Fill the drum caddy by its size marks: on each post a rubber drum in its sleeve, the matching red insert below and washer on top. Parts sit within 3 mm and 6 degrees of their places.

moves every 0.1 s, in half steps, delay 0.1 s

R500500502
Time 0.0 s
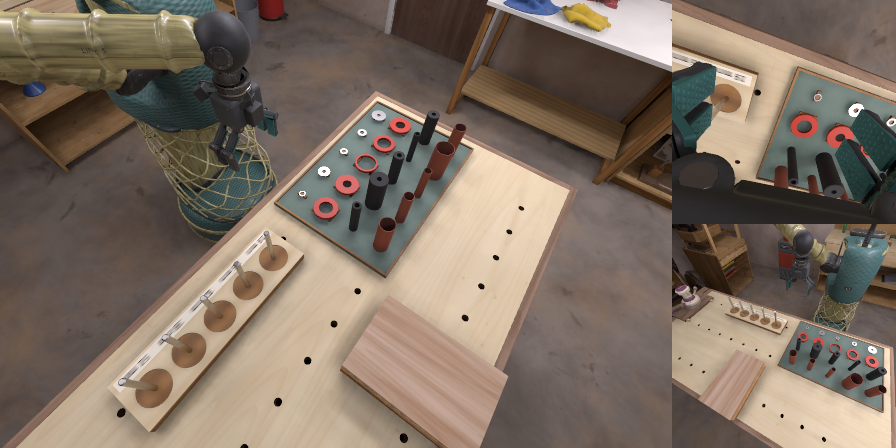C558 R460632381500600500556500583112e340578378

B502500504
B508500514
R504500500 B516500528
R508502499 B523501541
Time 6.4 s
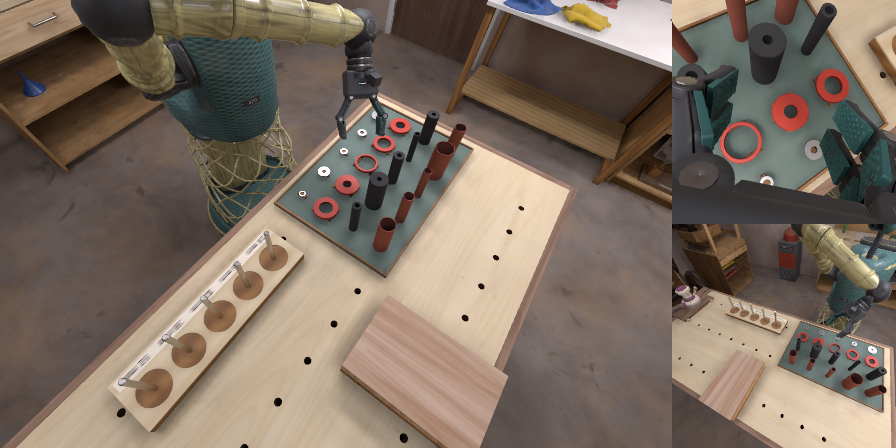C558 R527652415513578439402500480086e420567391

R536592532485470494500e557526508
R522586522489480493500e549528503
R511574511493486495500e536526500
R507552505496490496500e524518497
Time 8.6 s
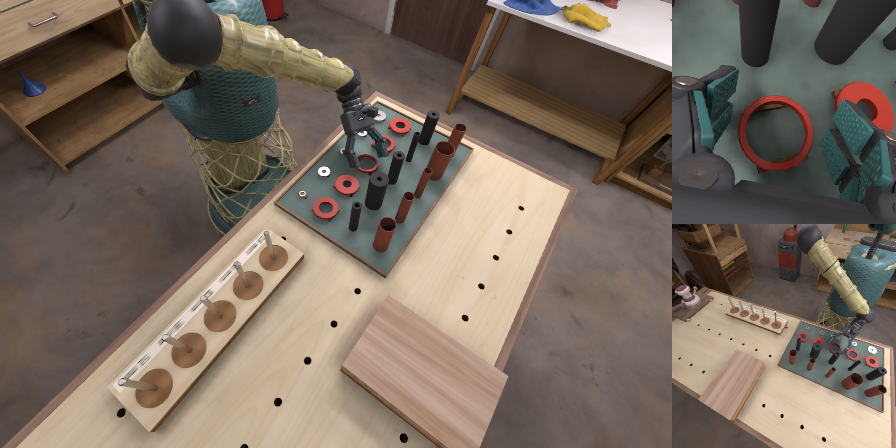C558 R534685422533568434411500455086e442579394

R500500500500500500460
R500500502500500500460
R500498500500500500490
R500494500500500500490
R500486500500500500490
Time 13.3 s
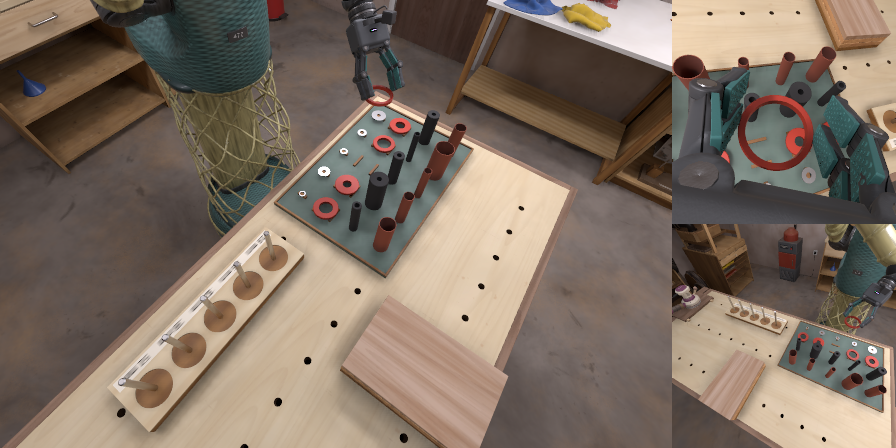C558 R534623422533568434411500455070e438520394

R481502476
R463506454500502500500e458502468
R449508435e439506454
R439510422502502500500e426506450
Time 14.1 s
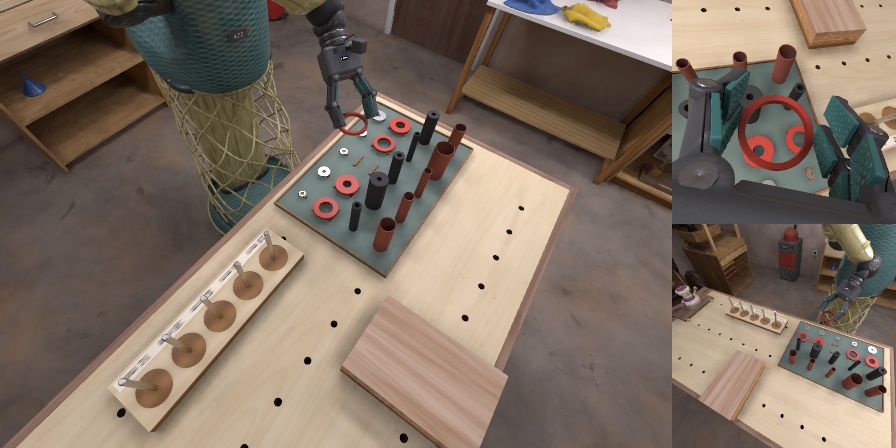C558 R516627399532568434410500457070e415522379

R433512417e407516462
R431512415500504500500e404518464
R432512413e404522468
R435512414e405524474
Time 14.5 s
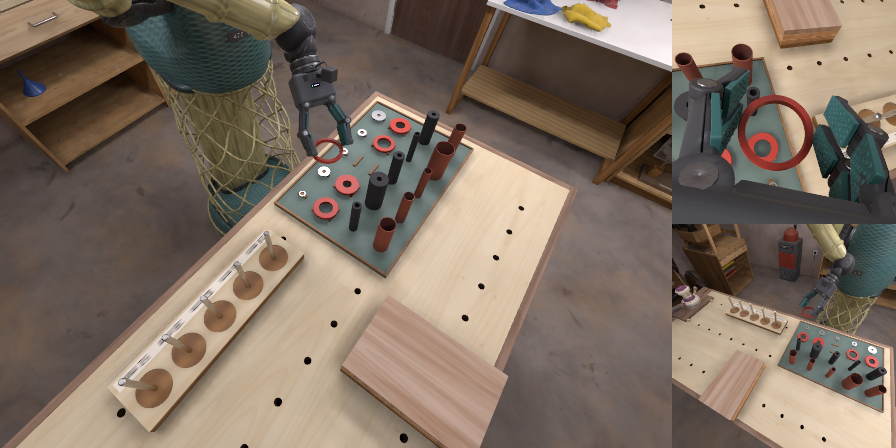C558 R501629379531568433409501459070e394525370

R433512415498504502500e403524476
R435510414e405528480
R437510416500504500500e406528486
R435512416e404530490
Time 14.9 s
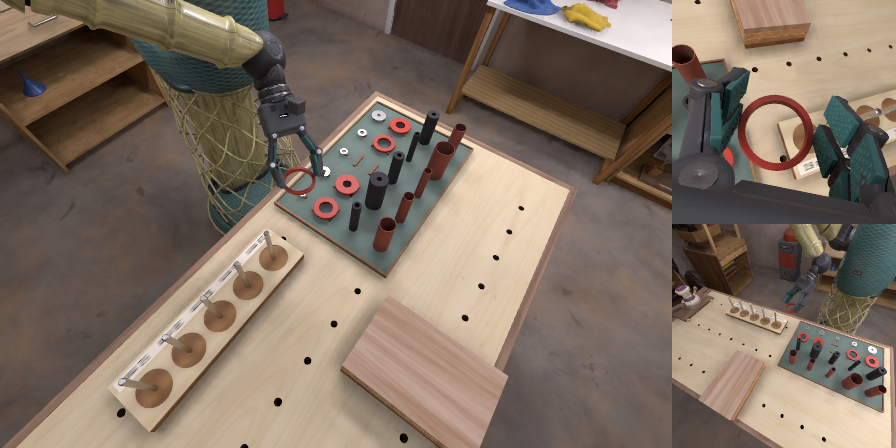C558 R486632360529568433408500461070e372531365

R435512416e407532494
R435510414498502500500e409534496
R433510415500504500500e413536499
R433512415500504500500e416538503
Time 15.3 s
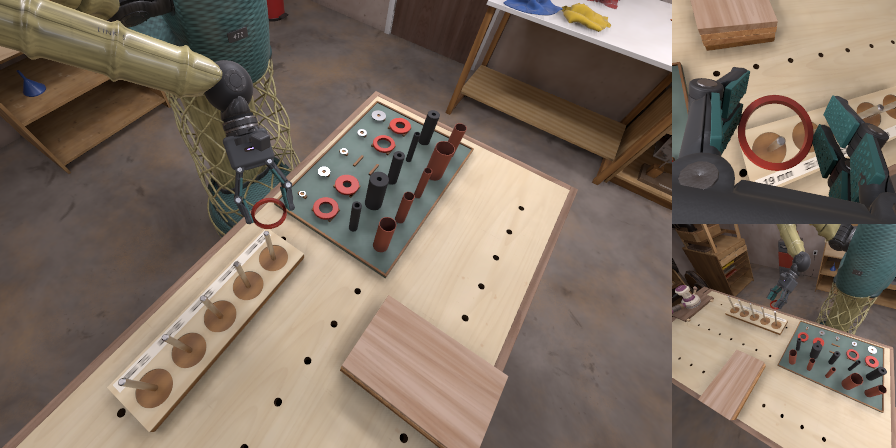C558 R472635341528568432407501462070e351539363

R435512416e420538507
R435510416498504500500e426538508
R435510416e431536509
R435512414e435536511
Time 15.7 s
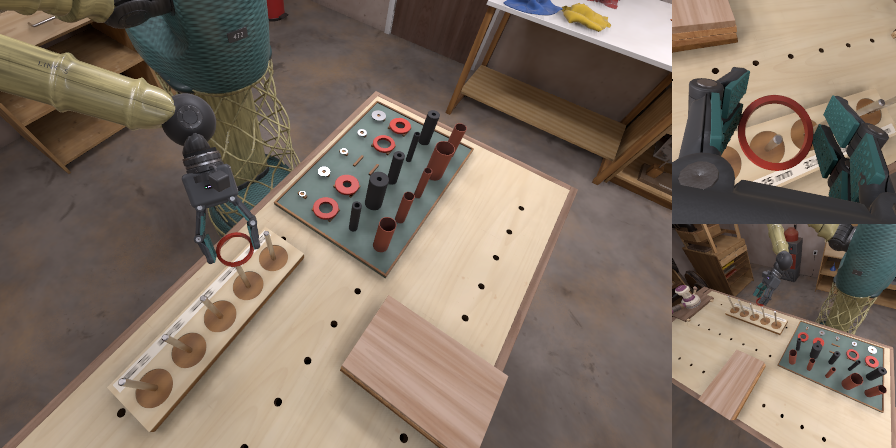C558 R457638321526568432406501465070e333547364

R435512414500502500500e441536510
R433512415500504500500e445534512
R435510416e453534511
R435510416498504500500e457532511
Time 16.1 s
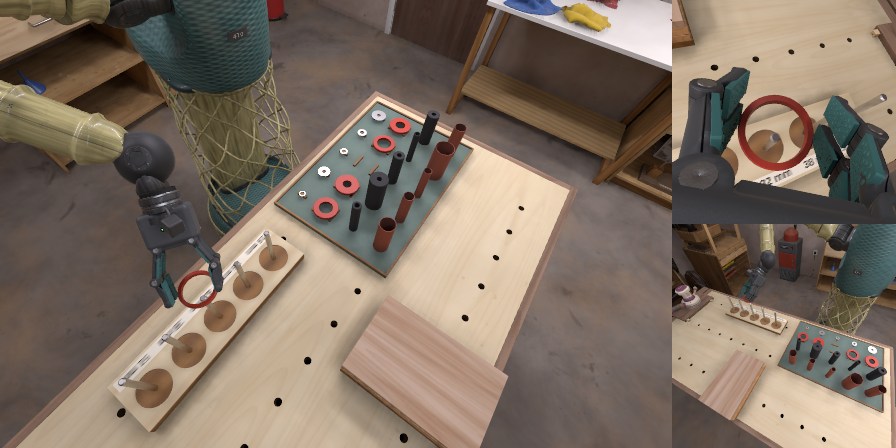C558 R442641302525568432406501466070e319555366

R435510416e465528510
R435510416500504500500e469526509
R435510416e475524507
R444508428e482518504
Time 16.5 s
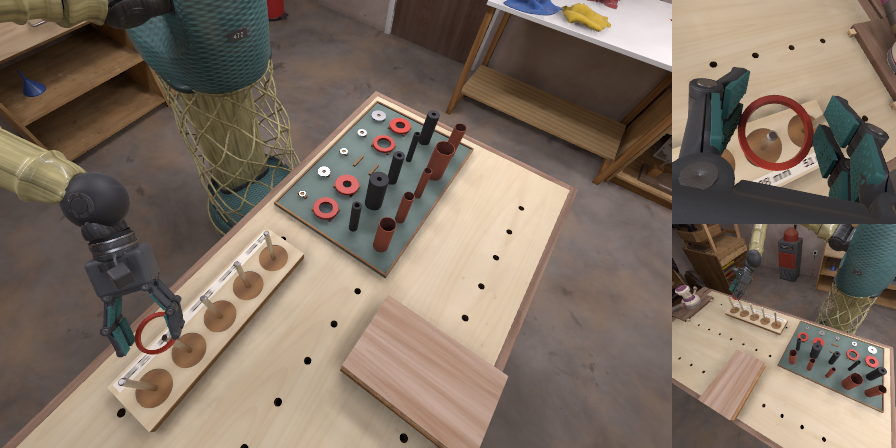C558 R427643282524568431405501468070e311562369

R456506442498502502500e490512501
R470504461
R481502476500502500500
R489498489
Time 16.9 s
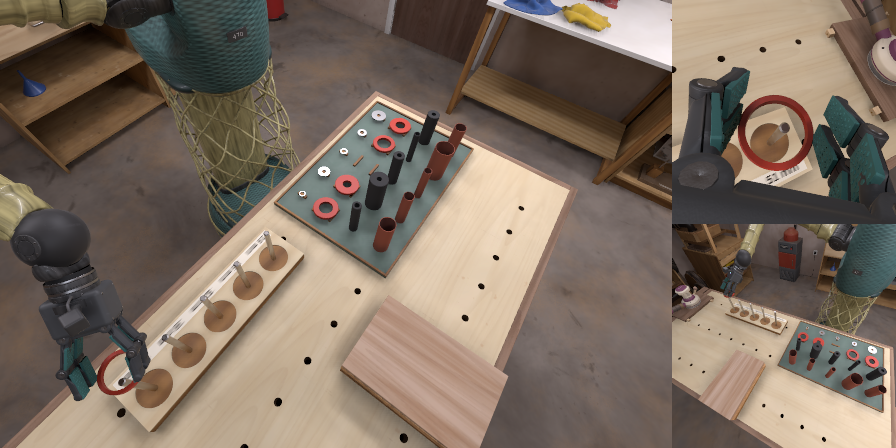C558 R417646269523568431405500469070e308565369

R498496496
R500498500
R502500500
hold
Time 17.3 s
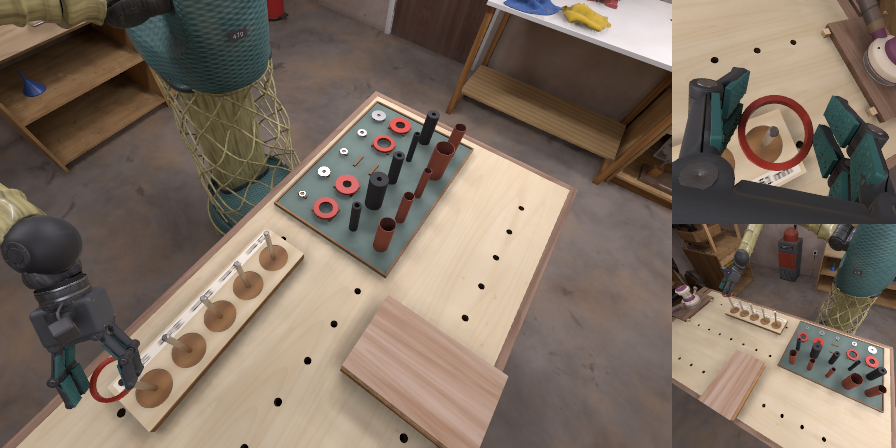C558 R415646267522568431405501470070e308565369

hold
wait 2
R500496504
hold
hold
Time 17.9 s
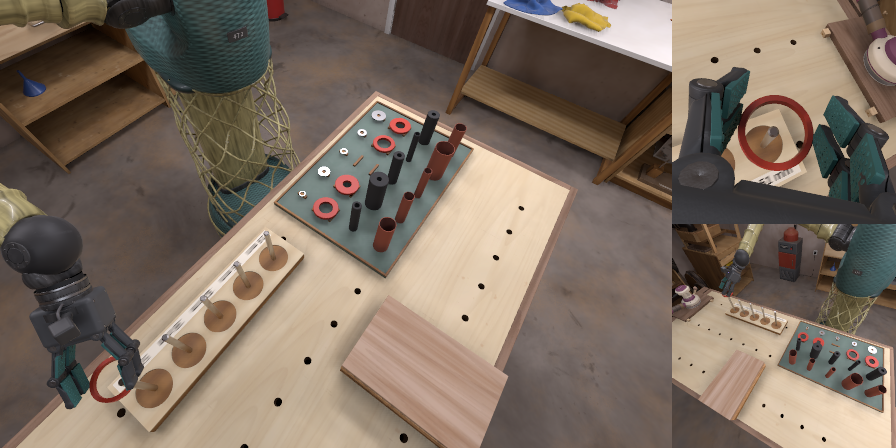C558 R415645267522568431405501470070e308565369

hold
R504508498
R506524495
R506548497
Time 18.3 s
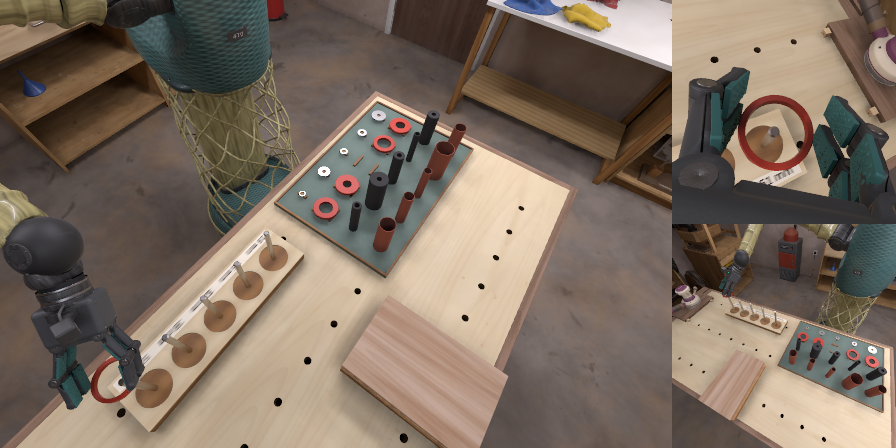C558 R415647267522569431405501470070e309565369

R502572500e510528485
R502586502
R500592502
R500582502
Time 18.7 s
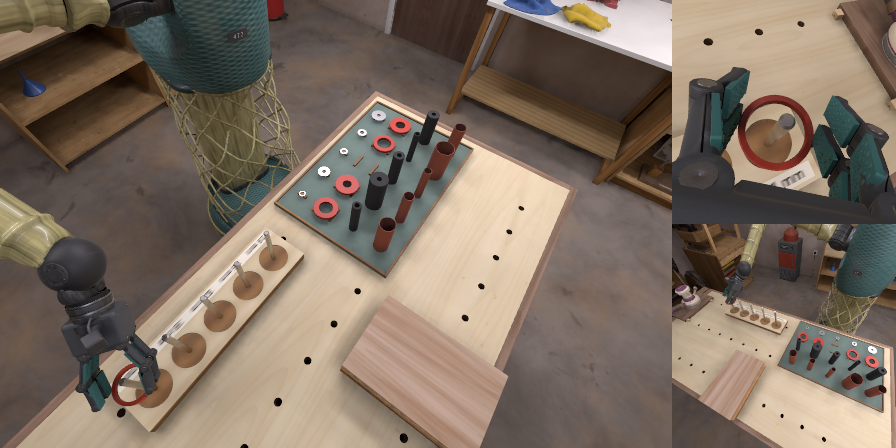C558 R416664266522569431405500470070e313569365

R500568504
R500548504e507528489
R500530504e501522494
R500516502e500508498
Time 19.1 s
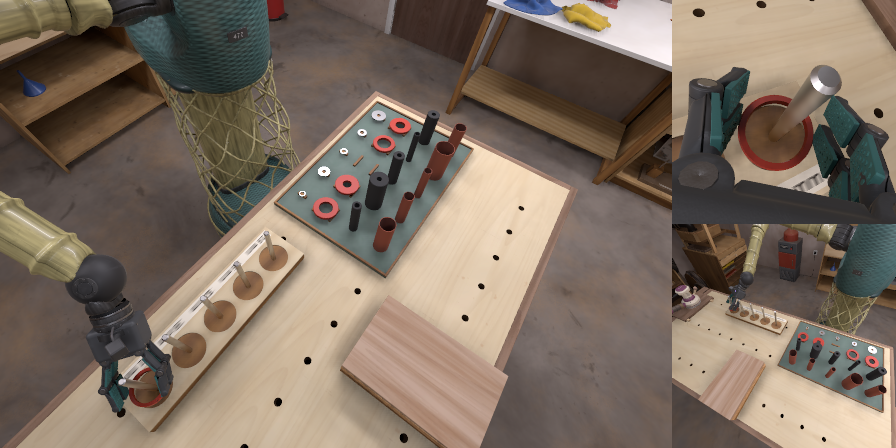C558 R416677266522569431405500470070e316575362

R500506502e504502498
hold
hold
hold
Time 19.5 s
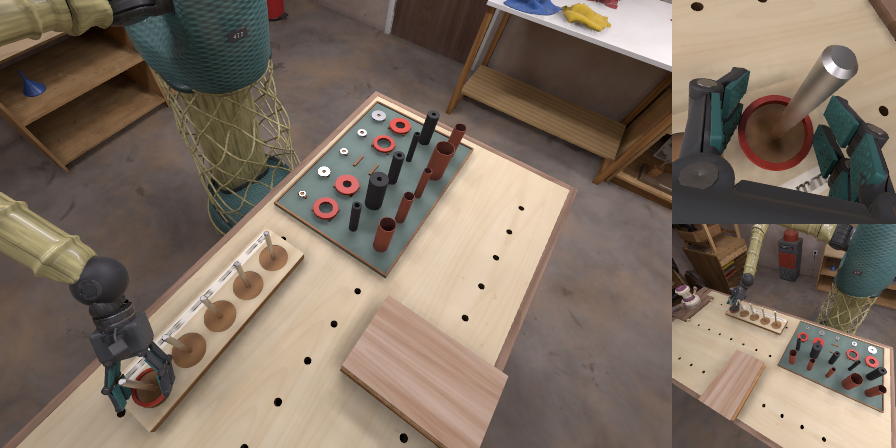C558 R416679266522568431405501470070e317576361

hold
hold
R500506500498500500500
R500512500
R500514500
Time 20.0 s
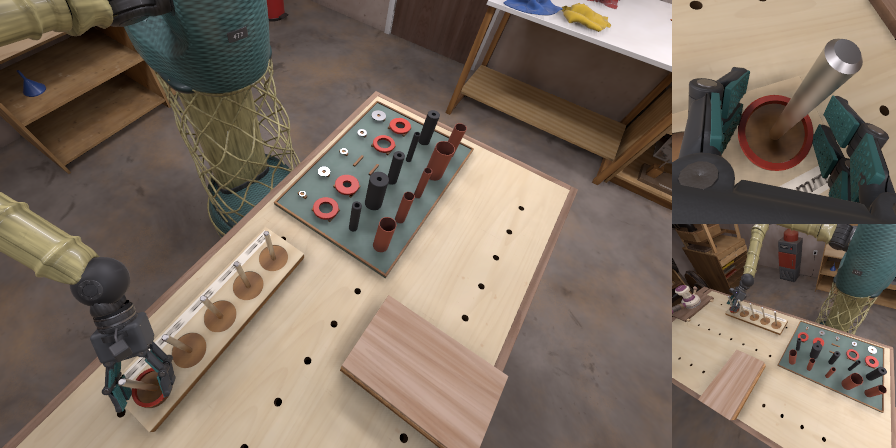C558 R416680266522568430405500470070e317576361

R500512500
R500510502
R502508502
R502504502
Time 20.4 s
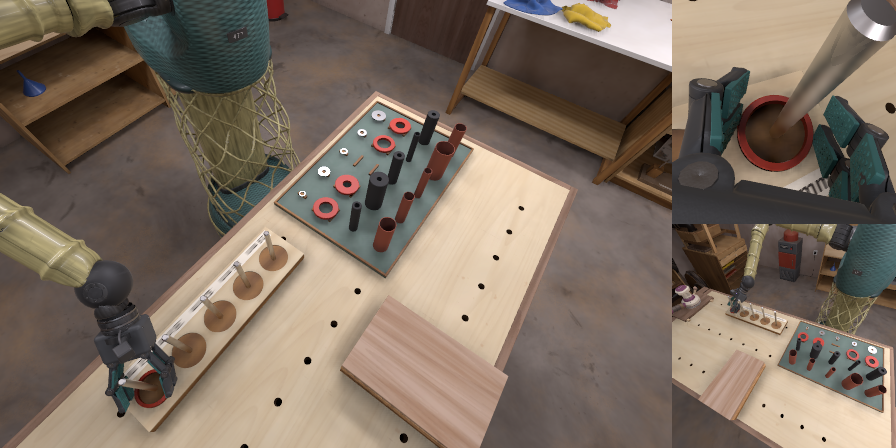C558 R416683266522568430405500470070e318578360

hold
hold
R500502502500500500510
R500502502500500500507
hold
